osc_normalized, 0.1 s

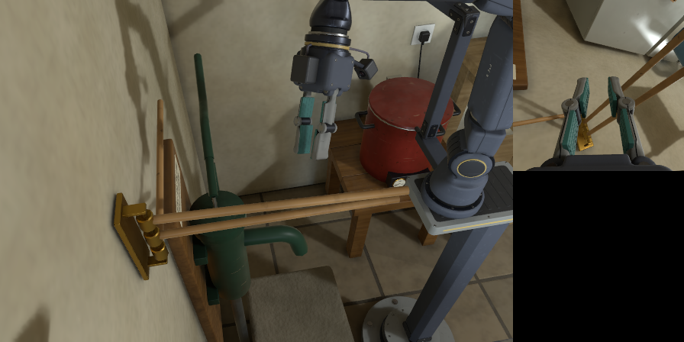R 477 104 1328, 24 50 -83, -51 79 33, 24. Camera 600 529 1763, -6 -67 -74, -99 15 -6

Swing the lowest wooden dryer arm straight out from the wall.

[0.086, -0.046, -0.004, -0.129, -0.073, 0.062, 0.50]
